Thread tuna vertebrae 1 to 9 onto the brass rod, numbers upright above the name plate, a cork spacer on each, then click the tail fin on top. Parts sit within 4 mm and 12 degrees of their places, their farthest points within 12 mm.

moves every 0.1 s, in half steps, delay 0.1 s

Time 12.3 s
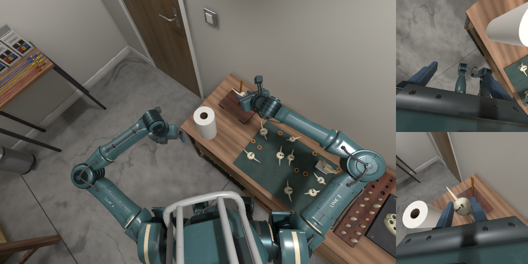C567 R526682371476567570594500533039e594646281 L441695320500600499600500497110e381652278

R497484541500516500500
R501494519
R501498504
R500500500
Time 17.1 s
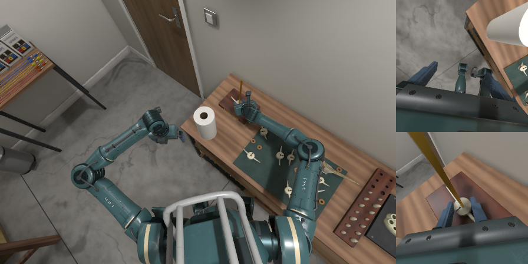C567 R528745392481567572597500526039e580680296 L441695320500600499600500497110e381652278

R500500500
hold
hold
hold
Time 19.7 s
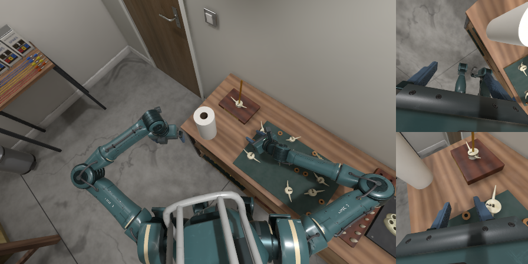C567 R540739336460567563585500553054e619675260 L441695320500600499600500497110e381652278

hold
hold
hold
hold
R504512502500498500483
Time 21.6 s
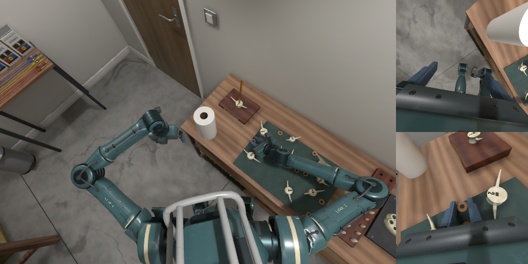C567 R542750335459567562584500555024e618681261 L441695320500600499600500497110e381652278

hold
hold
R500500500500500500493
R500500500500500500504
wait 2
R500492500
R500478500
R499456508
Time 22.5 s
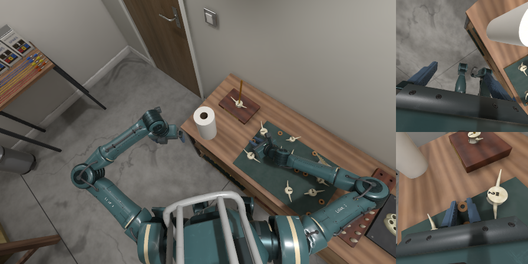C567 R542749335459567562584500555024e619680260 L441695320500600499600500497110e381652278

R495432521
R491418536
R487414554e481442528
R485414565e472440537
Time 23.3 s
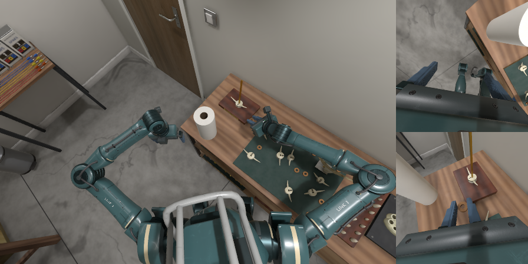C567 R537715356460567562584499554024e609659271 L441695320500600499600500497110e381652278

R484418570
R482418572
R482422574
R481424577
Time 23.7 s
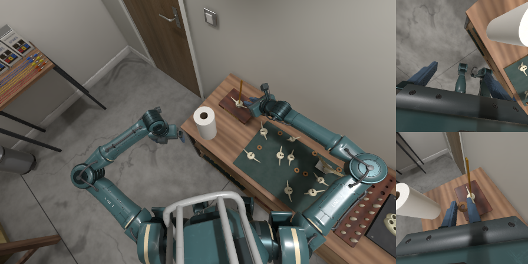C567 R532696372459567562584500555024e599654280 L441695320500600499600500497110e381652278

R482426579502502499500
R482428579
R482434579
R484462568
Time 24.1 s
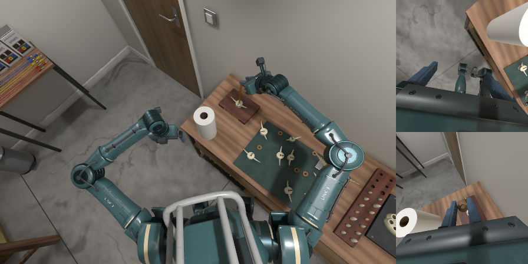C567 R528680389460567562584500555024e583652290 L441695320500600499600500497110e381652278

R490506549
R498532528
R501536512
R501528502
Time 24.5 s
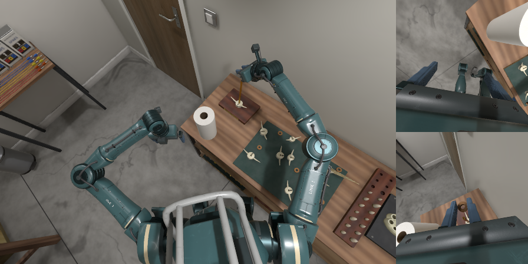C567 R526682398460567562584500554024e576656295 L441695320500600499600500497110e381652278

hold
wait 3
R500500500
hold
hold
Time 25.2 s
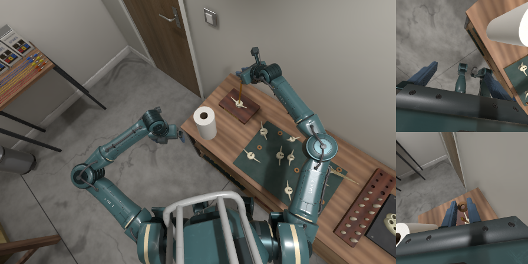C567 R526684398460567563584500554024e577656295 L441695320500600499600500497110e381652278

R501502492
R504506478
R506510471
R506512474
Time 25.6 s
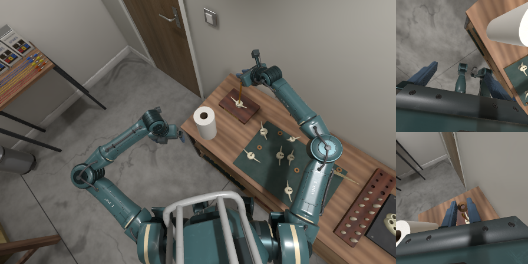C567 R527686394460567563584499554024e581656292 L441695320500600499600500497110e381652278

R504514482
R501514492
R500514497
R500514500
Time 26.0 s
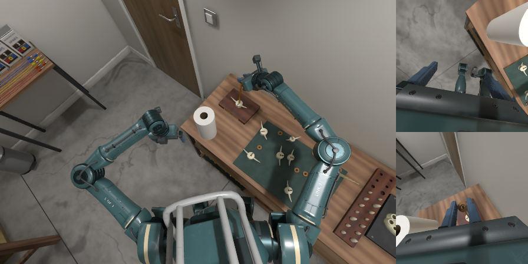C567 R527688391460567563584499554024e584656291 L441695320500600499600500497110e381652278

R500522500501500502500
R500536500
R500556500
R500582500
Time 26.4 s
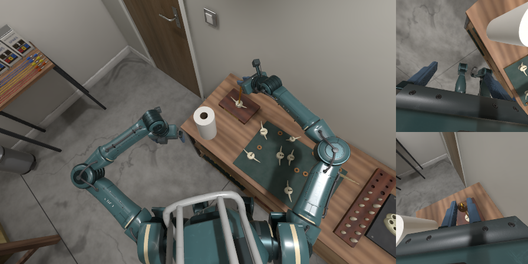C567 R527696391460566563584500554024e586659291 L441695320500600499600500497110e381652278

R500602500
R500608500
R501610502
R498610501
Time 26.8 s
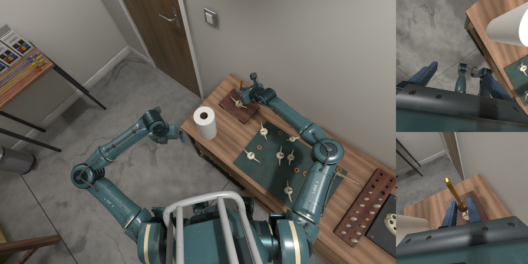C567 R527720391460567563584500554024e586670293 L441695320500600499600500497110e381652278

R500602500
R500586500
R500564500
R500540500
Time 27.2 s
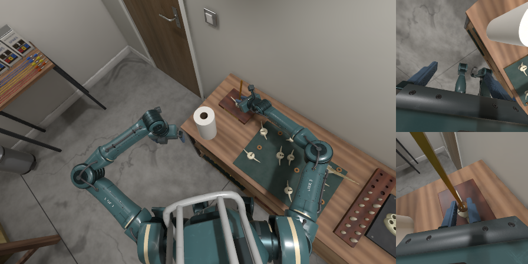C567 R527739391460567563584500554024e584680294 L441695320500600499600500497110e381652278

R501520502
R500508500
hold
hold
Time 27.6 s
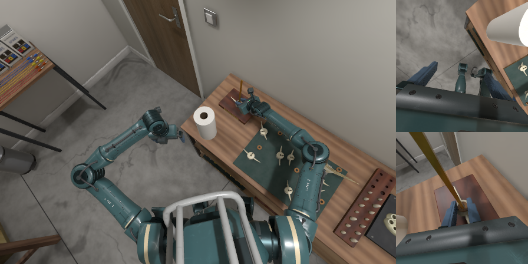C567 R527742391460567563584499554024e583681294 L441695320500600499600500497110e381652278

hold
R500500500498500501529
hold
R500500500
hold
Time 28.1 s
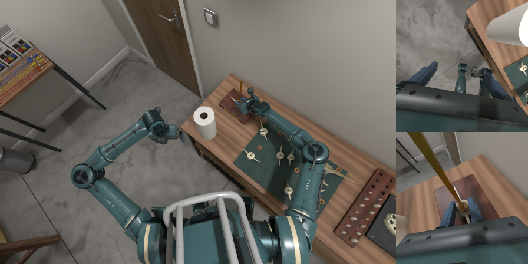C567 R527742391460567563584500554039e583682294 L441695320500600499600500497110e381652278

hold
hold
R502494499
R502482496
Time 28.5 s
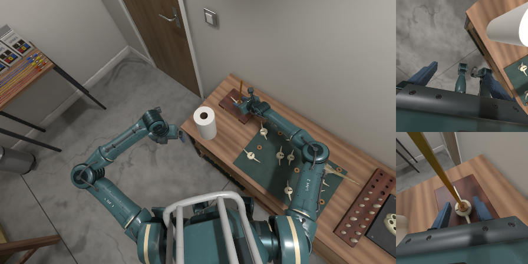C567 R527742391460567563584500554053e584681294 L441695320500600499600500497110e381652278

R512470482
R525462463
R538466443
R548474426500502500500
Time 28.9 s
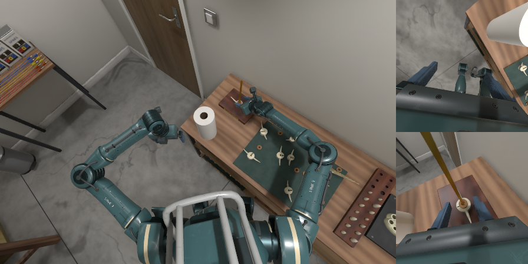C567 R531735386460567563584500554053e593674289 L441695320500600499600500497110e381652278

R551488417498510501500
R552502414497518500500
R551512417497526500500
R550518422498532501500
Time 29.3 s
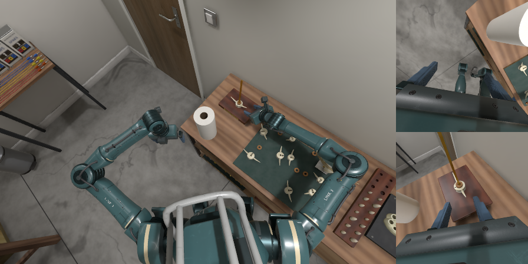C567 R543733368467567566589500545053e608671276 L441695320500600499600500497110e381652278

R548520426498534501500
R548520429498532501500
R540516442498526501500
R528512460500518500500
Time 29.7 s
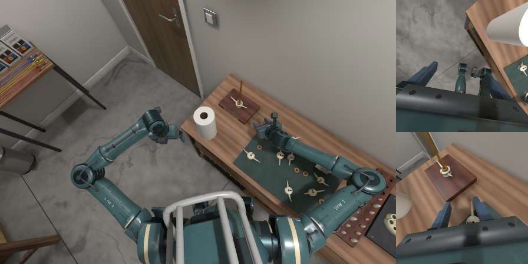C567 R554736352483567572598501522053e617678264 L441695320500600499600500497110e381652278

R514506478499510498500e508502487
Re502494499
R500502500500502500500
hold
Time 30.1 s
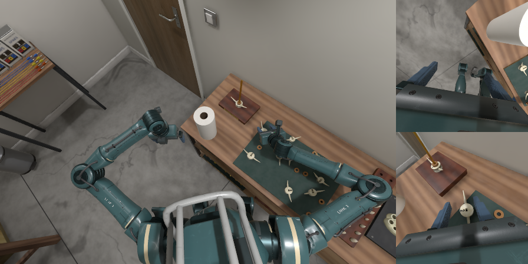C567 R556737348489567573599500515053e618678262 L441695320500600499600500497110e381652278

R500500500
hold
hold
hold
R504512499
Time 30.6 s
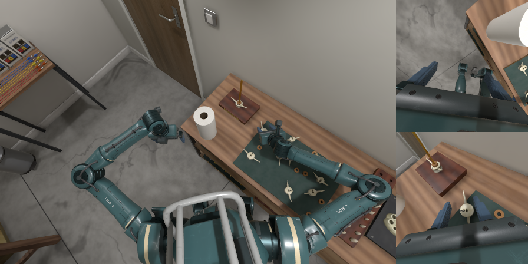C567 R556737348489567573599500515053e618678262 L441695320500600499600500497110e381652278

R507526500
R507540500500502500500
R503546498
R502536499
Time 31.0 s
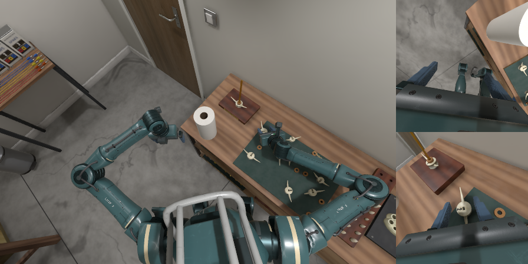C567 R558745348490567574599500514053e617682263 L441695320500600499600500497110e381652278

R500522500
R500510500
hold
R500500500
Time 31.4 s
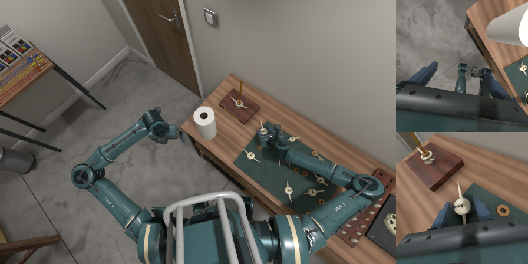C567 R558748348490567574599500514053e617683263 L441695320500600499600500497110e381652278

hold
hold
R500500500500500500482
hold
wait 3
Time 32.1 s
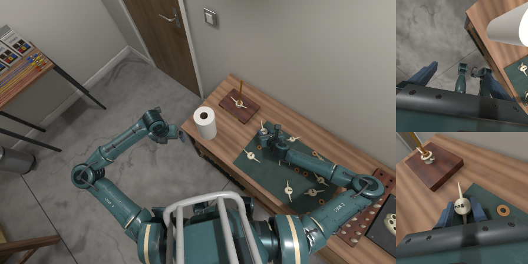C567 R558748348489567574599500514038e617683263 L441695320500600499600500497110e381652278

hold
R500500500498500501495
hold
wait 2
R500492500
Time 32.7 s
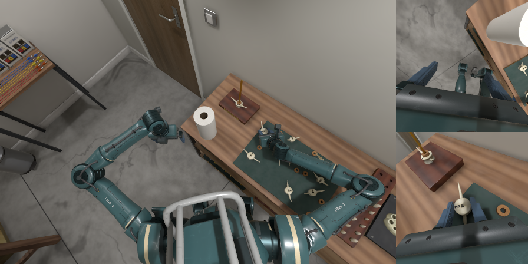C567 R558748348489567573599501514038e617683263 L441695320500600499600500497110e381652278

R500478500e502484499
R496452505502498499500e503474498
R491428511502492499500e503466498
R483412524500486500500e500458503 Le499500498
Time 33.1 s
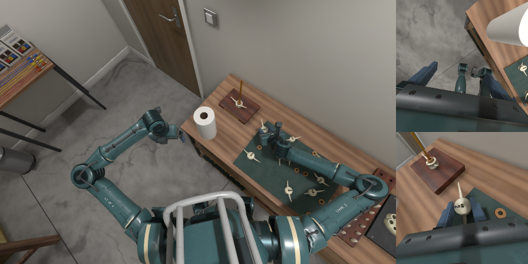C567 R557738349488567573599500516038e617678263 L441695320500600499600500497110e381652278

R474404536500480500500e493452510
R468402542500478500500
R467402543500476500500
R466404546502474499500
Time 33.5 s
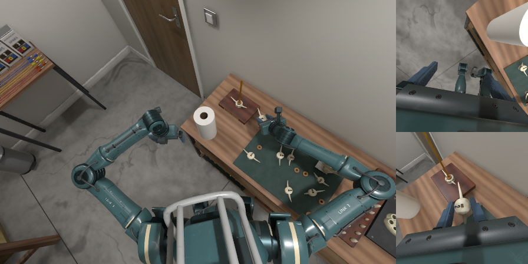C567 R550717358476567570595501532038e615668266 L441695320500600499600500497110e381652278

R464408550502472499500
R461412552500470500500
R458414555500468500500
R456418556503466500500
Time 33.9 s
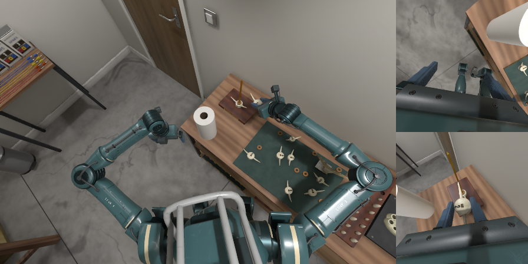C567 R543700368463568564586501550038e610662272 L441695320500600499600500497110e381652278

R456426556503466500500
R463442548502472499500e445490551
R473460534502480499500e457490536
R486478518501488502500
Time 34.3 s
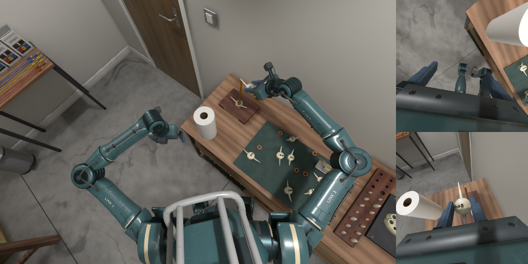C567 R533684379448567553571500570038e596659285 L441695320500600499600500497110e381652278

R496494508
hold
hold
hold
hold
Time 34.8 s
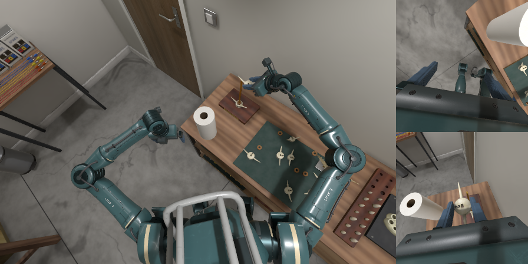C567 R533683380446567552570501572038e595660286 L441695320500600499600500497110e381652278

R497500507
R489500520
R479504537500502497500
R473506551
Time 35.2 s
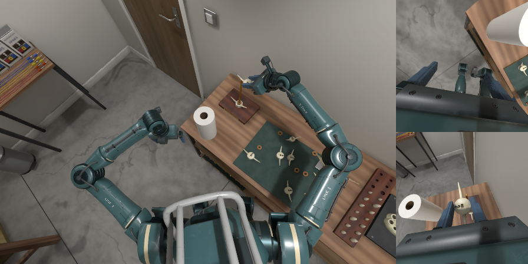C567 R531684384447567552570500571038e590660289 L441695320500600499600500497110e381652278

R476508546
R487512526
R497512510
R500512503
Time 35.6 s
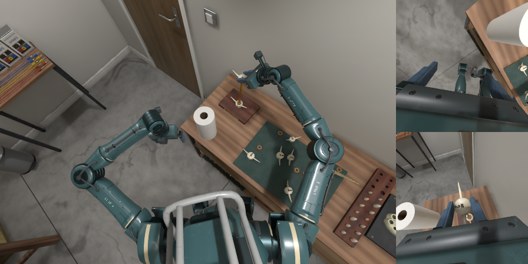C567 R527686391447567552571500571038e582661293 L441695320500600499600500497110e381652278

R500520500
R500530500
R502552499
R502578499
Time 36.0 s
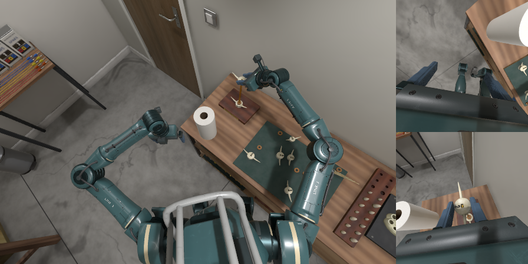C567 R527693391448567552571500571038e584665293 L441695320500600499600500497110e381652278

R503600500
R503608500
R500612500
R500612500
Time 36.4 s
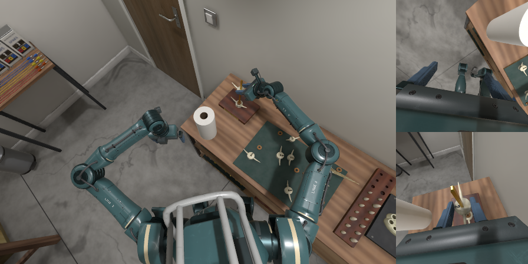C567 R527716391448567552571500571038e585676294 L441695320500600499600500497110e381652278

R501602502
R501586502
R503564500
R503542500
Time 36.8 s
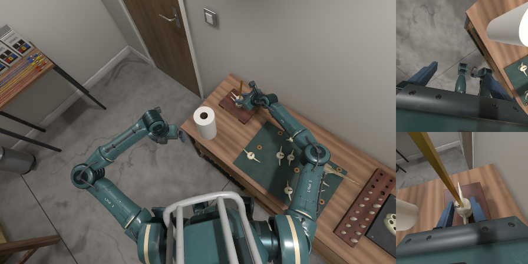C567 R527736391447567552570500571038e584686294 L441695320500600499600500497110e381652278

R501520502
R501506502
hold
hold
R503500500500500500514
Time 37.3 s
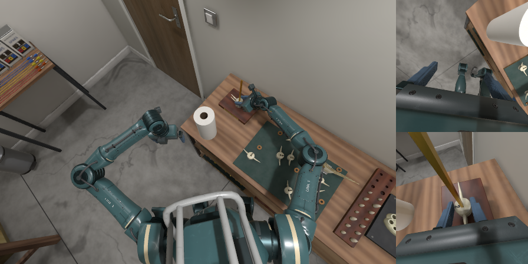C567 R527738391447567552570500571038e583688294 L441695320500600499600500497110e381652278

hold
hold
R497500500
R499492498
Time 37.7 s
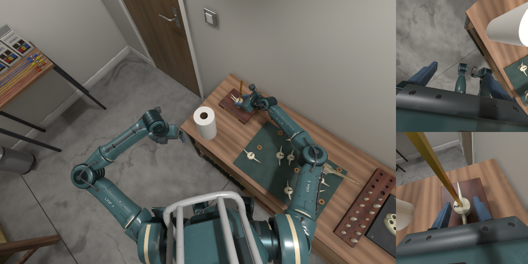C567 R527739391447567552570500571052e583688294 L441695320500600499600500497110e381652278

R502480496
R512464489
R524452475
R542454455
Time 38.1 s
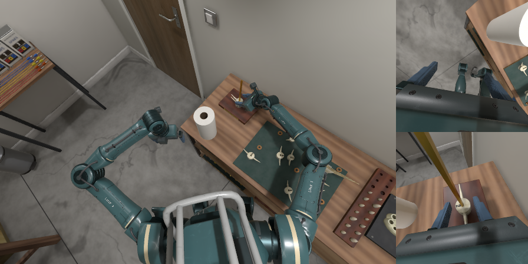C567 R530731388447567552570500571052e588684292 L441695320500600499600500497110e381652278

R559470438
R571482430
R574484428
R574484428498496501500
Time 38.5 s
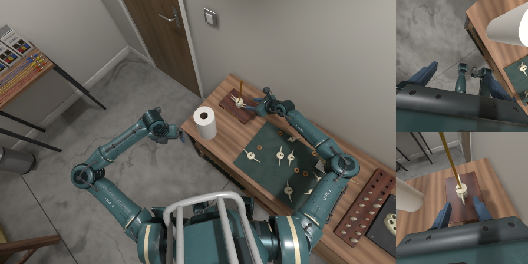C567 R545726374448567553571500571052e606680278 L441695320500600499600500497110e381652278

R574484428498492501500
R577484428500490500500
R578482430500486500500
R576484431500484500500
